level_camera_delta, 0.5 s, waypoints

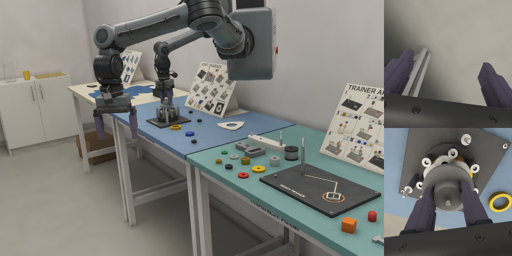R -177 484 2088, 0 100 0, 87 0 -49, 38. L -252 353 1123, 0 100 0, -99 0 12, 94. Base. Camera 601, -2 30 95, 100 7 0

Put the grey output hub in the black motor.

R500513501500500500490 L500500500
